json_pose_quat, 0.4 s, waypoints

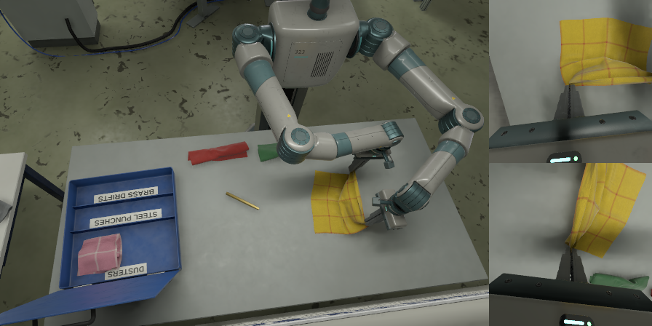R 460 168 955, -1 -12 -99, 0 -99 12, 3. L 686 167 955, 1 -12 -99, -100 0 -1, 2. Base. Camera 939 -376 2045, -45 8 -89, 12 99 4
{"right": {"position": [0.460, 0.168, 0.955], "rotation": [0.058, 0.998, -0.002, -0.003], "gripper": 0.003}, "left": {"position": [0.686, 0.167, 0.955], "rotation": [0.039, 0.706, -0.705, 0.043], "gripper": 0.002}, "base": [0.000, 0.000, 0.000]}

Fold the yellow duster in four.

{"right": {"position": [0.457, 0.200, 0.925], "rotation": [0.061, 0.998, -0.002, -0.007], "gripper": 0.000}, "left": {"position": [0.689, 0.199, 0.926], "rotation": [0.039, 0.708, -0.704, 0.050], "gripper": 0.000}}
